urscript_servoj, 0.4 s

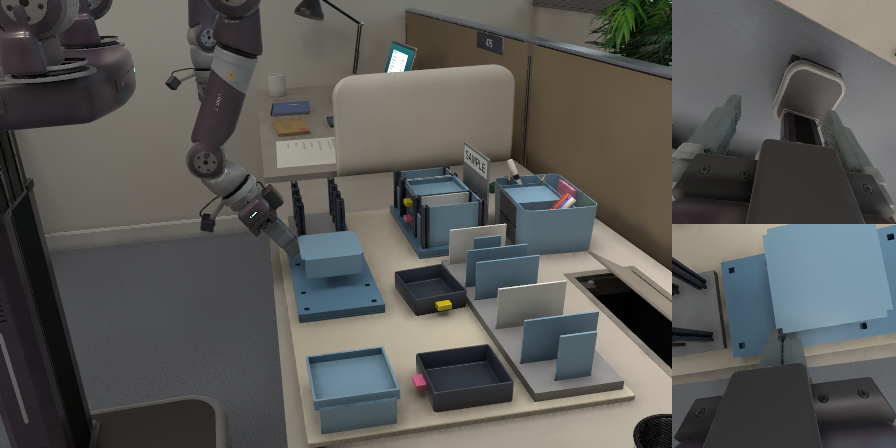R joints 2 63 40 100 1 -59 0, 407 -201 67, 58 -3 -81, -5 -100 1, 6. L joints 19 28 41 116 0 -6 -9, 290 269 176, 0 0 -100, 17 -99 0, 94. Torso joints 836. Base. Camera 313 -1225 534, 16 91 -39, 98 -19 -5
servoj([0.0292, 1.1045, 0.6928, 1.7455, 0.0181, -1.0275, 0.0013]) # right
rq_move(238) # right
servoj([0.3351, 0.4943, 0.7178, 2.0327, -0.0042, -0.0994, -0.1591]) # left
rq_move(0) # left
set_torso([0.836])
set_base([0.000, 0.000, 0.0000])

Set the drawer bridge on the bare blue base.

servoj([0.0207, 1.1485, 0.6934, 1.7033, 0.0200, -1.0309, 0.0063]) # right
rq_move(255) # right
servoj([0.3372, 0.4951, 0.7176, 2.0327, -0.0118, -0.0997, -0.1536]) # left
set_base([0.000, 0.000, 0.0001])
